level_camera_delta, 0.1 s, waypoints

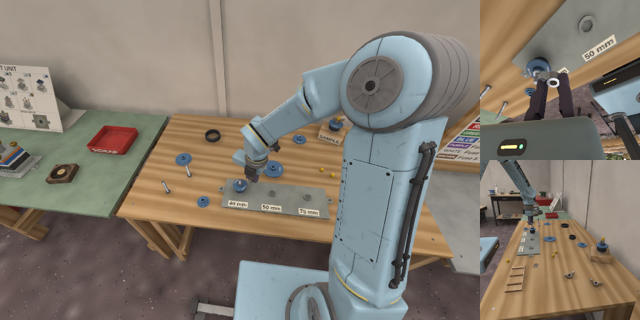R 49 547 393, 0 100 -1, 83 -1 -56, 19. Base. Camera 653, 0 76 66, 100 0 0

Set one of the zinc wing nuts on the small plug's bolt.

R470494502500486501481 B500500500
